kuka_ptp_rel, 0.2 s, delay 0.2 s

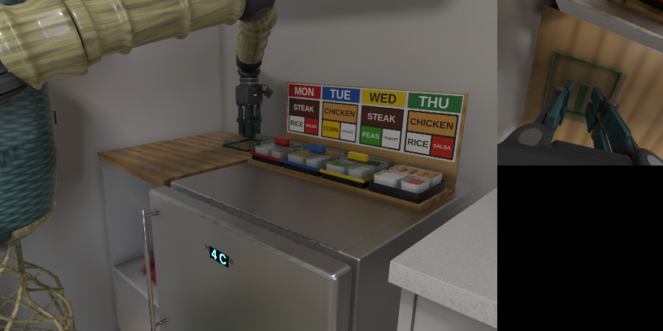R joints 106 -1 61 68 -63 -71 -41, 830 201 59, 0 0 -100, -98 -21 0, 32. Torso joints 605. Base. Camera 76 -925 315, 53 80 -27, 83 -56 -1

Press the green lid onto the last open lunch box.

PTP_REL {A1 -0.03, A2 -0.06, A3 -0.03, A4 -0.05, A5 0.01, A6 0.01, A7 0.00}
